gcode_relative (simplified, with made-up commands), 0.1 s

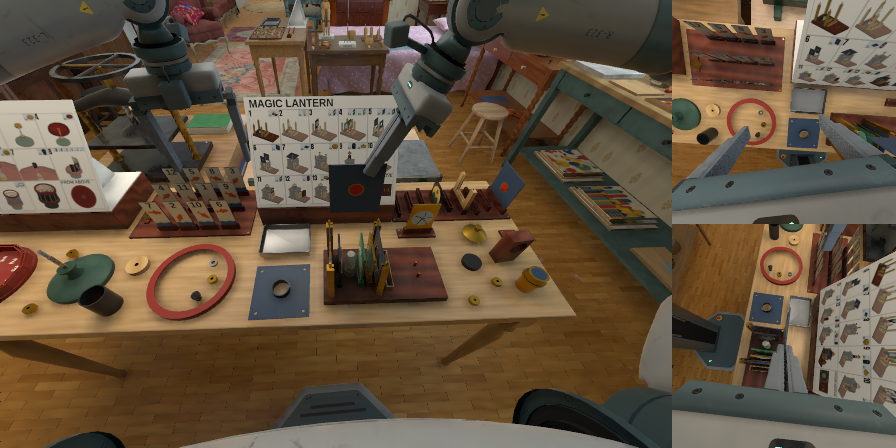R 516 -104 320, 2 42 -91, 100 -4 0, 2. L 584 218 309, 0 0 -100, 18 -98 0, 128. Base. Camera 134 -6 608, 65 -5 -76, -8 -100 0

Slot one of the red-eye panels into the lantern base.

T1 G91 G1 X0.0 Y0.0 Z0.0 A0.0 B0.0 C0.0 S0.0
